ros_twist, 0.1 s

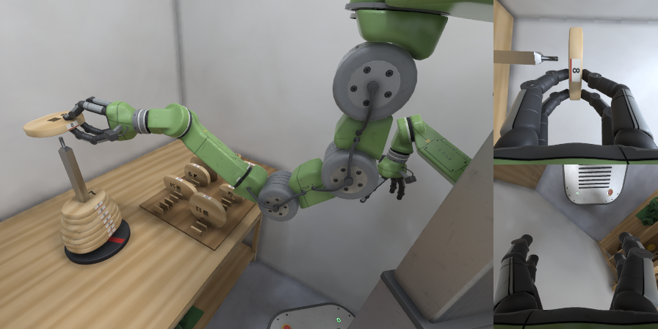R 260 -141 147, 0 0 -100, 0 100 0, 126, tips 18 -74 147, 18 74 147, -18 74 147, -18 -74 147. L 329 772 397, 18 98 -5, 1 5 100, 11, tips 18 13 145, 18 -15 145, -18 -14 146, -18 13 146. Base. Camera -273 480 637, 82 -20 -53, -19 -98 8

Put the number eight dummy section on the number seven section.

right_twist: {linear: {x: 0.000, y: 0.000, z: 0.000}, angular: {x: 0.00, y: 0.00, z: 0.00}}
right_gripper: {position: 0.126}
right_thumb: {thumb_x: 0.000, thumb_y: 0.000, thumb_z: 0.000}
right_index: {index_x: 0.000, index_y: 0.000, index_z: 0.000}
right_middle: {middle_x: 0.000, middle_y: 0.000, middle_z: 0.000}
right_ring: {ring_x: 0.000, ring_y: 0.000, ring_z: 0.000}
left_twist: {linear: {x: -0.033, y: -0.009, z: -0.035}, angular: {x: 0.16, y: 0.03, z: 0.08}}
left_gripper: {position: 0.000}
left_thumb: {thumb_x: 0.000, thumb_y: 0.000, thumb_z: 0.000}
left_index: {index_x: 0.000, index_y: 0.000, index_z: 0.000}
left_middle: {middle_x: 0.000, middle_y: 0.000, middle_z: 0.000}
left_ring: {ring_x: 0.000, ring_y: 0.000, ring_z: 0.000}
cmd_vel: {linear: {x: 0.000, y: 0.000}, angular: {z: 0.00}}
